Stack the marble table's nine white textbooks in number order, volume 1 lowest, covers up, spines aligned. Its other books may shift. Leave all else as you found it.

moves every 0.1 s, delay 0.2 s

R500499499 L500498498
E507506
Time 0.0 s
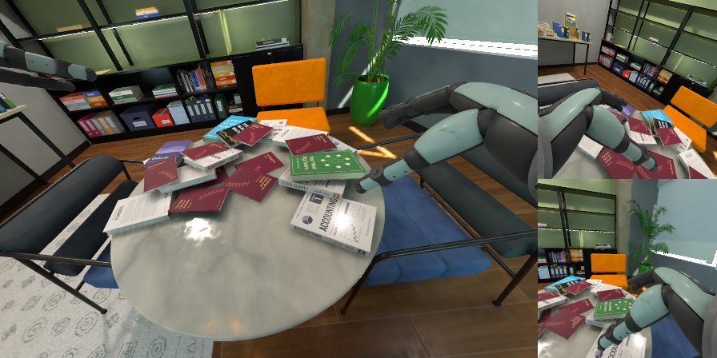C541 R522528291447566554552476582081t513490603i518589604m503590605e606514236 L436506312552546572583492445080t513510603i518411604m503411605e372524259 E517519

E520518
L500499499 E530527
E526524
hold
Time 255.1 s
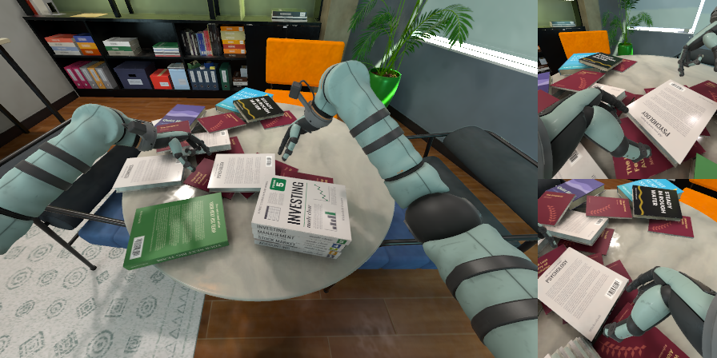C547 R507578344453576455492548587041t513503604i513576606m505537563e568565287 L452584344563573473467494406041t513497604i513424605m505463562e391565266 E497524

R501511498e495511498 L500511498
R501506499 L500507499
R500503499 L501503499
R497501499 L504500499
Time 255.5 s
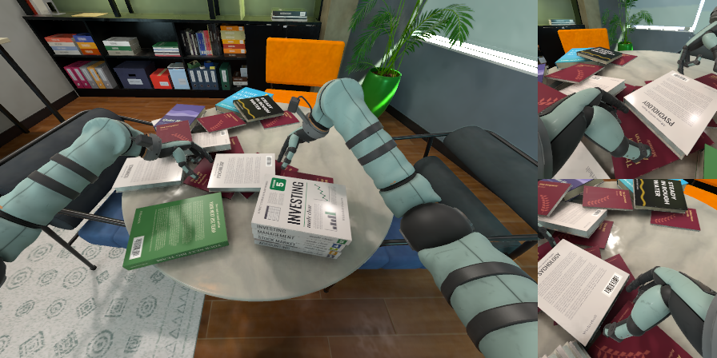C547 R507584344453576454492548587041t513503604i513576606m505537563e567569285 L452590344563573473467494406041t513497604i513424605m505463562e391569265 E497524

R494499498 L507499498
R492499498 L509498498
R493498499 L509497499
R495496499 L507496499
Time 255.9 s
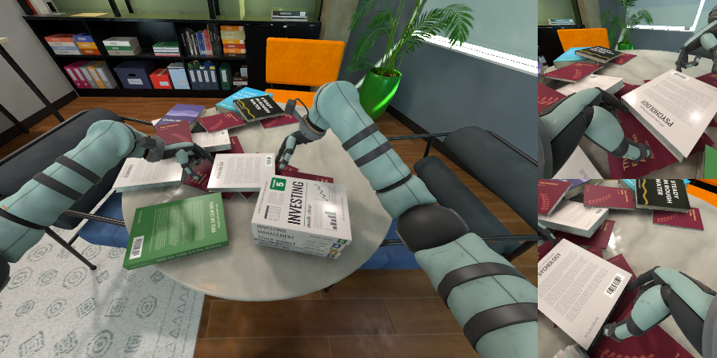C547 R505585344453576454492548587041t513503604i513576605m505537563e566570285 L454591344563573474467495406041t513497604i513424605m505463562e392570265 E497524

R497493498i503500500 L505494498499501500500
R498487496500499502500i504500500 L504486496499501500500i503497500
R498480494499499502500 L504478494499501500500i504496500
R498472491499499502500i505498501 L504472491499501501500
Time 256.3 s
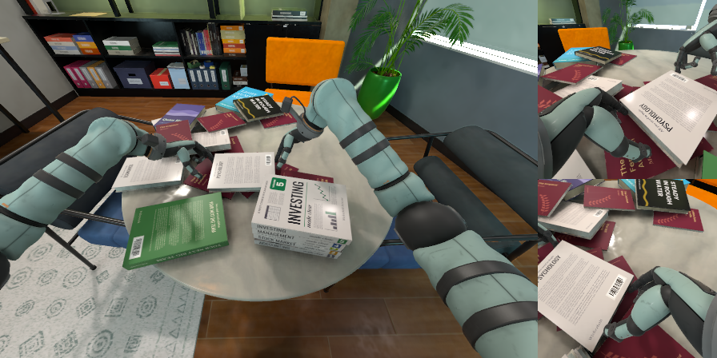C547 R505584344453576455494548587042t513503604i510577605m505537563e565569286 L455589344563573474468493405039t513497604i510427605m505463562e392569266 E497524

R498468488498499503500 L504467488498501501500i505496500
R498466484498499503500i506496501 L504464485498502501500
R498465481498499503500 L504463482498502501500i506496500
R498468480497499503500i507496501 L504465480498502501500
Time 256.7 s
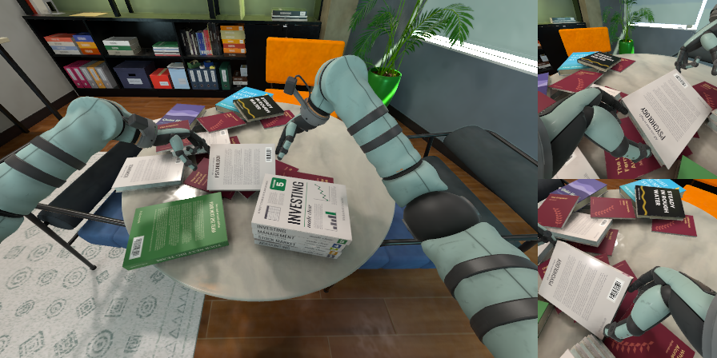C547 R505573341452574453493550586042t513503604i510578605m505537563e567564287 L455577341562574472469491406040t513497604i511426605m505463562e390562266 E497524

R498471480497498503500 L504469480497501500500
R498478484498498503500i508497501 L504476484498501500500i506496501
R498485489i507497501 L504483489499502500500
R498491493 L504491493
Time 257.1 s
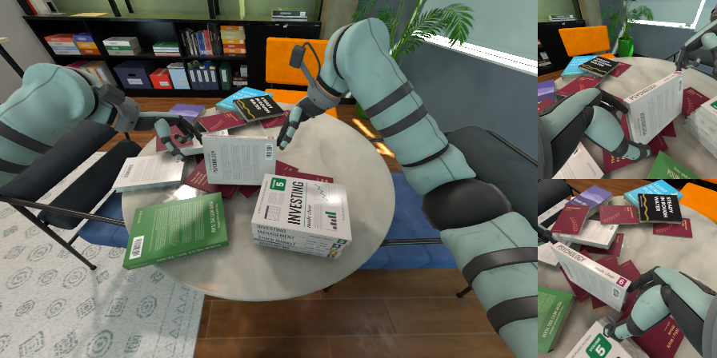C547 R505560333450572451492553585041t513503604i512576605m505537563e571557288 L455564333560574470469487406041t513497604i512425605m505463562e385554264 E497524

R497495496i506497501
L505497497i506497500
Ri506499501
Ri506500501 Li507497500
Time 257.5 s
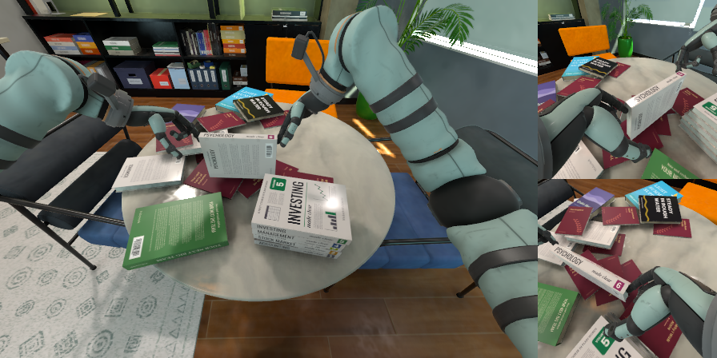C547 R505558332450571451492553584040t513503604i513574605m505537563e573555288 L455562331560574469469486406041t513497604i512424605m505463562e384551263 E497524

hold
hold
Ri507499501 L505498498
hold
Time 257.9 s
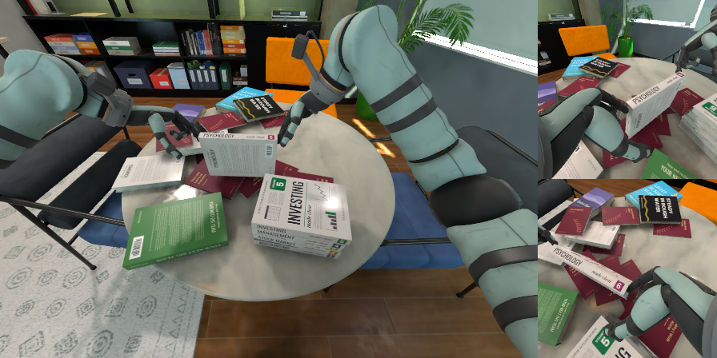C547 R505558332450571451492553584041t513503604i512575605m505537563e573555288 L455561331560574469469486406041t513497604i512425605m505463562e384551263 E497524

Ri507499501
hold
R498496497 L506497497
R500490495e496501501 L508491496
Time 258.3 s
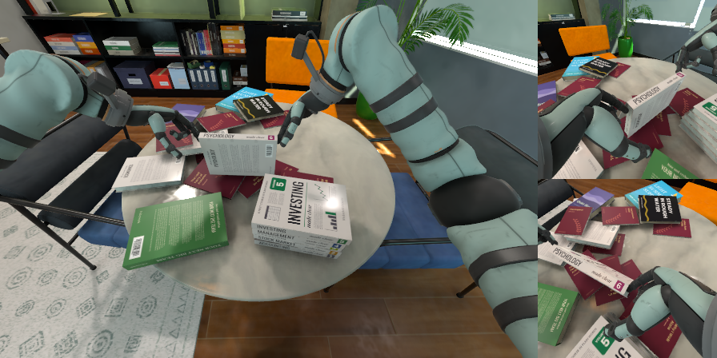C547 R505558332450571451493553584041t513503604i513576606m505537563e573554288 L455561331560574469469486406040t513497604i513425605m505463562e384551263 E497524

R502483492500499502500 L511483494500503499500i507495500
R507472488500500502500 L515472492500504499500
R511462485500500502500i507498500 L520462489500504499500
R516460482500501502500 L524460486500505499500
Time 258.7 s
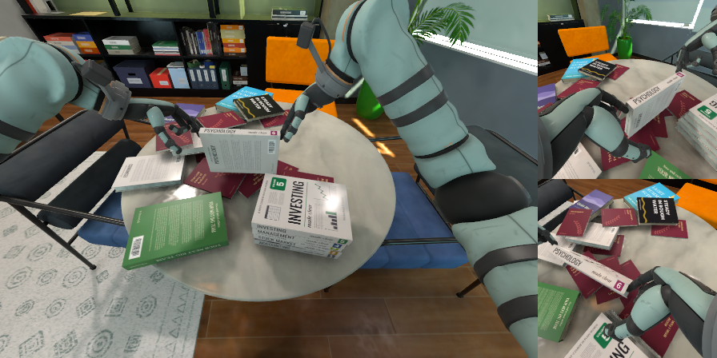C547 R507553330450571451493553584041t513503604i513576606m505537563e574553287 L456556330559574469468486406040t513497604i513425605m505463562e385549264 E497524

R519463479500501502500 L528464485500506499500
R524474475500502502500i506498500e524490490 L533474483500506499500i506496501
R529484472500503502500e531498486 L538484480500507499500
R533491469500503502500i506498501e536501481 L542491477500508498500
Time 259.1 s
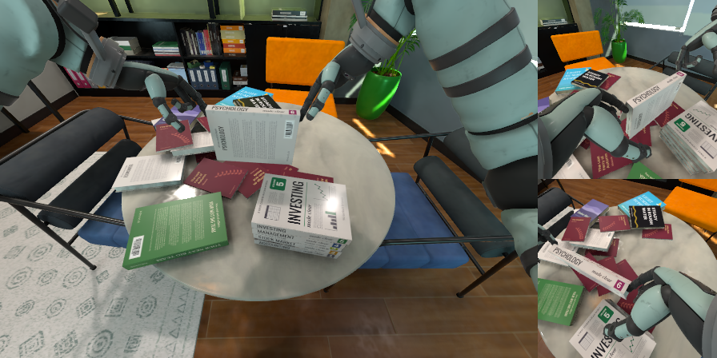C547 R515538323447571454497553585041t513503604i513576605m505537563e582541285 L465542326558574466464486408041t513497604i513425605m505463562e389541268 E497524

R534496467500503502500e538503477 L543496476500508498500i506495500
R531499469499503502500e534504476 L541499477500507499500
R526502473499502502500e529507477 L536502479500507499500
R517506480500500501500i507497501e519508483 L526506484i506495499
